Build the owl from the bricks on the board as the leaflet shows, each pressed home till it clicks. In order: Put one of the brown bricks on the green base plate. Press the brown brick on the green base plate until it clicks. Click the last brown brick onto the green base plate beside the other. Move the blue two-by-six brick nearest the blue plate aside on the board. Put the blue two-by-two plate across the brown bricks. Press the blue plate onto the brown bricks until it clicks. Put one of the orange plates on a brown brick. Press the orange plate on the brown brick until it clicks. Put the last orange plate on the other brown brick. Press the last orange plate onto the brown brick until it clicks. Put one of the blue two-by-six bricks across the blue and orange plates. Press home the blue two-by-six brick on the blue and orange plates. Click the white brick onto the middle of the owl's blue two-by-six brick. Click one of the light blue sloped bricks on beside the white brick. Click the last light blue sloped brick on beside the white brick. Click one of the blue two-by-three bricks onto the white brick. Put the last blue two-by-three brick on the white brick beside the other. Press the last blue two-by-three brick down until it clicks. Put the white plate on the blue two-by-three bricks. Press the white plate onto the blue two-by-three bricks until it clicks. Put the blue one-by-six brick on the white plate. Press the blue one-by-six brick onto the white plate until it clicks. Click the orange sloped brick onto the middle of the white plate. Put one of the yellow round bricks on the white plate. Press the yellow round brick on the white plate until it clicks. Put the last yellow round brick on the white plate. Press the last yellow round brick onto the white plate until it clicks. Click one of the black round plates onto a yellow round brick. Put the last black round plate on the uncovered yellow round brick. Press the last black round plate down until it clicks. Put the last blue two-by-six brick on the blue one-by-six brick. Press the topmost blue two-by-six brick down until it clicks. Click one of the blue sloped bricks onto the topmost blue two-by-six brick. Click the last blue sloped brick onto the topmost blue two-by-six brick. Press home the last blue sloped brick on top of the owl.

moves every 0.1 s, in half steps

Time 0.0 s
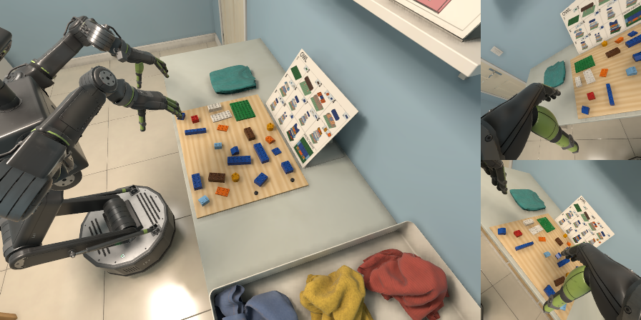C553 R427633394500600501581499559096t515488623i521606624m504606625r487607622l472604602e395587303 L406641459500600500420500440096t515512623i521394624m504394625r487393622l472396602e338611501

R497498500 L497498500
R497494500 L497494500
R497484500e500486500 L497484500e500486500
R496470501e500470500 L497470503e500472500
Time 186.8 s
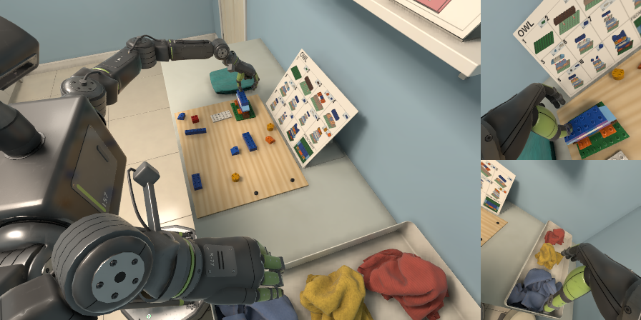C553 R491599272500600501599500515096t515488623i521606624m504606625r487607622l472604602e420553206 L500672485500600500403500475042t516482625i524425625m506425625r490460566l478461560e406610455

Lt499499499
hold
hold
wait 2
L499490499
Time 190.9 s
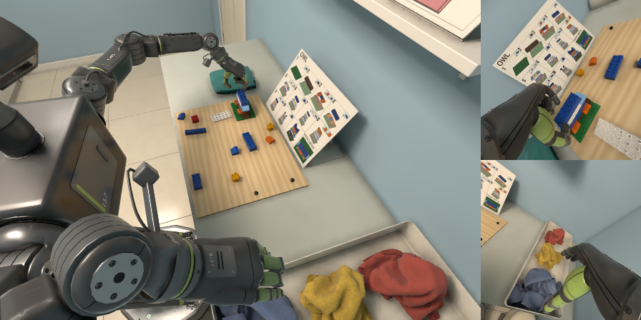C553 R491599272500600501599500515096t515488623i521606624m504606625r487607622l472604602e420553206 L486669477500600500404500527027t515482611i516423614m506457573r490460565l479461559e397608456

L454530472500538500500t501489494i502510497m500500497r500500497l500500498
L455534474500538500500t501488497i502513497m500500497l501500497
L457536475500538500500t500508501i499493497m500500502r500500502l500500502
L459536478500538500500r500500502l500500502
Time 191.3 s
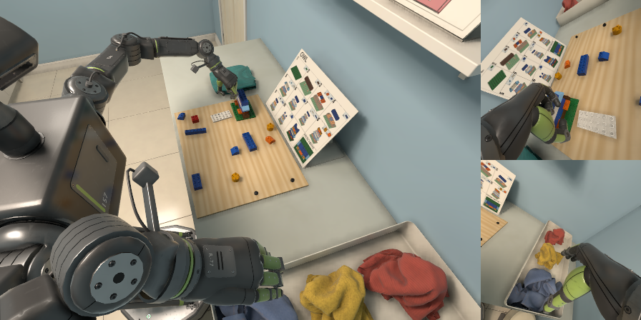C553 R491599272500600501599499515096t515488623i521606624m504606625r487607622l472604602e420553206 L477677472500600500415500553021t516478608i516427610m506457573r490460564l479461558e393608456

L464538479500538500500r500500502e506504500
L471540481500538500500r500500501l500500501
L476536484500538500500
L480536488500538500500
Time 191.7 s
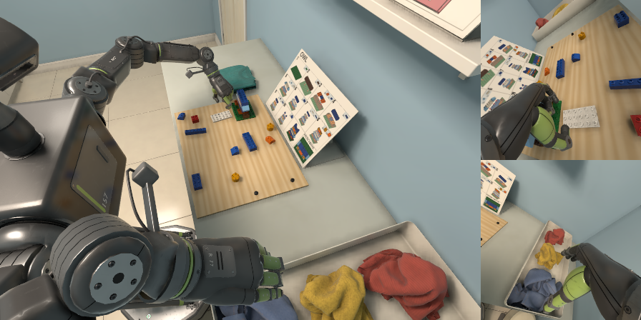C553 R491599272500600501599499515096t515488623i521606624m504606625r487607622l472604602e420553206 L471685469501600500431500573032t516485609i515421610m506456574r490460566l479461559e396611456

L486532491500538500500
L492528494501536501500
L496522496501536501500
L497516497500530500500
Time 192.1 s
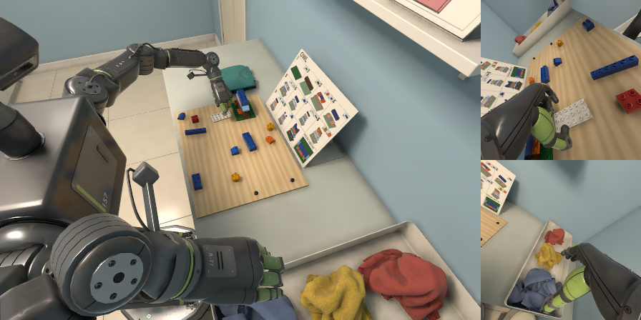C553 R491599272500600501599499515096t515488623i521606624m504606625r487607622l472604602e420553206 L469692467501600500457500590032t516485609i515421610m506456574r490460566l479461560e403617454

L497510497500520500500
L497504497500510500500
hold
hold
hold
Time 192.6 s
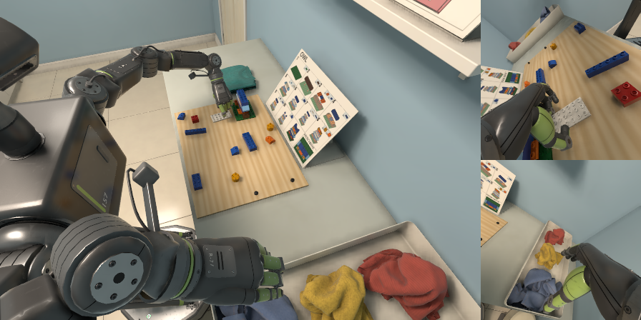C553 R491599272500600501599499515096t515488623i521606624m504606625r487607622l472604602e420553206 L469693467501600500463501593032t516485609i515421610m506456574r490460566l479461560e407619453

L501510499503500500500
L501522499
L500528497501500501500
L499526499
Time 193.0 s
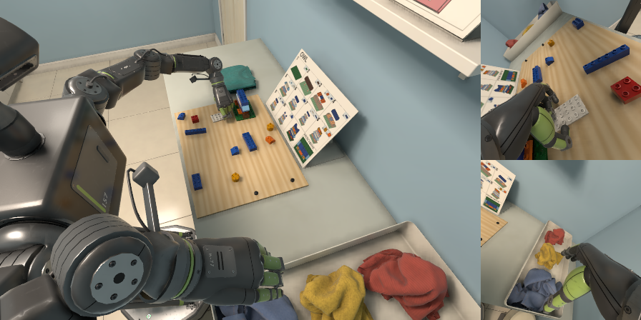C553 R491599272500600501599500515096t515488623i521606624m504606625r487607622l472604602e420553206 L469699467500600501463499593032t516485609i515421610m506456574r490460566l479461560e408621452

L499520499
L499514499
L499510499
L499508499
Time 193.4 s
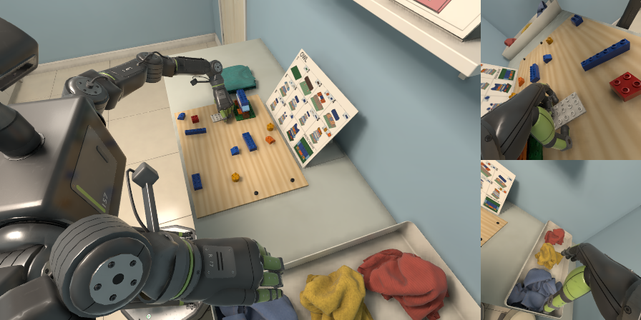C553 R491599272500600501599499515096t515488623i521606624m504606625r487607622l472604602e420553206 L469701467500600501463499593032t516486609i516421609m506456574r490460566l479461560e410623451

hold
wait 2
L499508499t501495498i501505499
hold
hold
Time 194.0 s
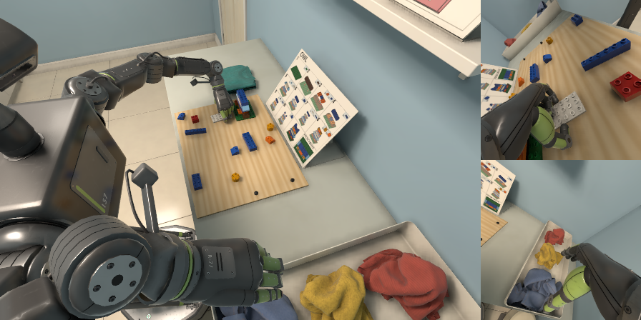C553 R491599272500600501599499515096t515488623i521606624m504606625r487607622l472604602e420553206 L469702467500600501463500593028t516483607i516422608m506456574r490460566l479461560e410623451

Lt500499500i500501500
Lt500495499i501505499m500500499r500500499l500500499
Lt500491498i501509498m500500497r500500497l501500497
Lt501488497i502512497
Lm500500497r500500497l501499497
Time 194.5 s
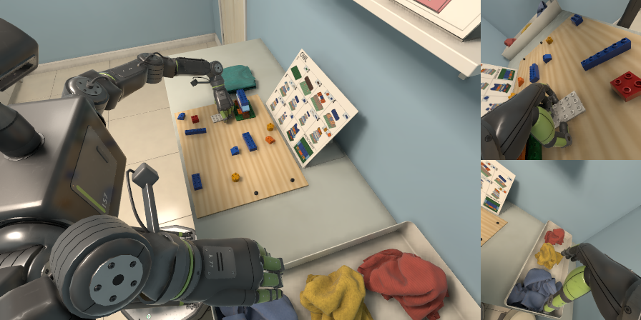C553 R491599272500600501599499515096t515488623i521606624m504606625r487607622l472604602e420553206 L469702467500600501463500593026t516481606i516423607m506456572r490460563l479461557e411623451

Li502512497m500500497r500500497
Lm500500497r500500497l500500498
L497494500m500500497r500500497l500500498
L497478500
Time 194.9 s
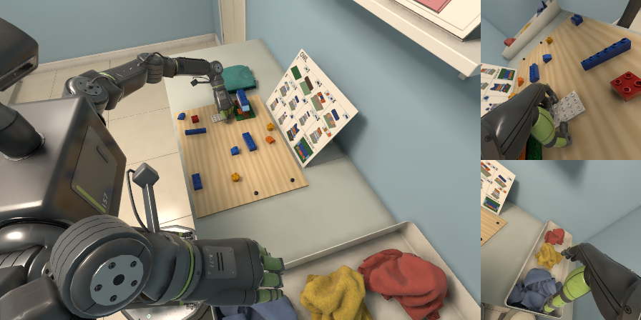C553 R491599272500600501599499515096t515488623i521606624m504606625r487607622l472604602e420553206 L469702467500600501463499593026t517481606i517423607m506456568r490460560l479460554e410623451

L499466501500492500500t500489497m500500497r500499497l500499498
L499464499500480500500
L500464497500472500500m500500497l500499498
L501460499500468500500m500499498r499499499
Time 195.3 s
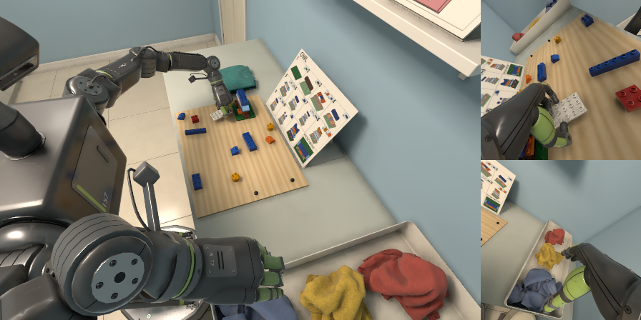C553 R491599272500600501599500515096t515488623i521606624m504606625r487607622l472604602e420553206 L469695467499600501452499588026t517481607i517424607m506456565r490459557l478459552e404618454

L503454500500464500500
L507452502500462497500
L511450503500464497500m500500499r500498499l500499499
L513450504500464500500
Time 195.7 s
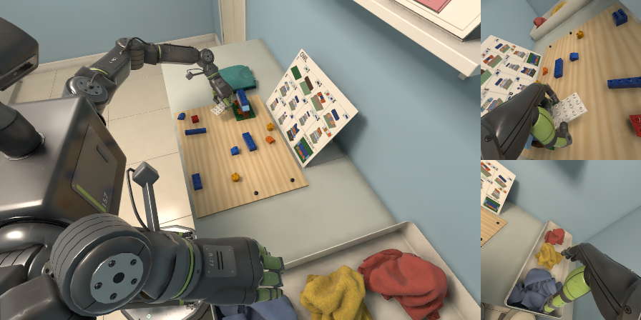C553 R491599272500600501599499515096t515488623i521606624m504606625r487607622l472604602e420553206 L471685468500600501430499571026t517481607i517424607m506455563r490458557l478458551e395611456

L518452507500464500500
L525456509500464500500
L531460512500462500500
L536468515500462500500
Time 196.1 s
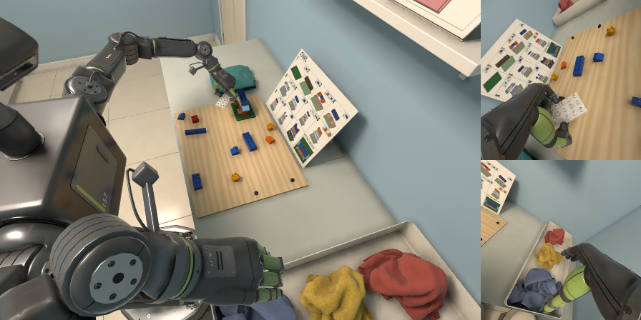C553 R491599272500600501599499515096t515488623i521606624m504606625r487607622l472604602e420553206 L476676471499600501412499548026t517481607i517424607m506455563r490457556l478458551e391607457

L539478515500464497500
L539488515501464499500e514496500
L535494513500464500500
L532498513500464500500
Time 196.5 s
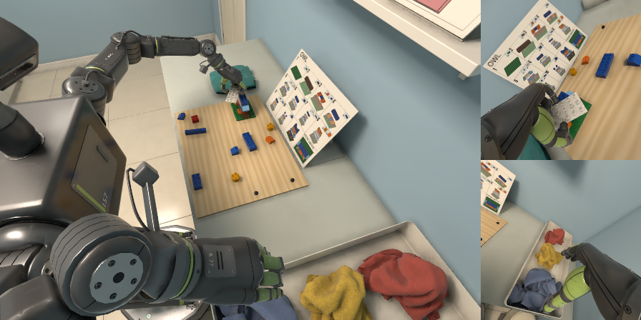C553 R491599272500600501599499515096t515488623i521606624m504606625r487607622l472604602e420553206 L485673474500600501403500522026t517481607i517424607m506455563r490457556l478458551e394607456

L527504510501462499500
L524504510501462499500
L518506507500464500500
L515506505500464500500
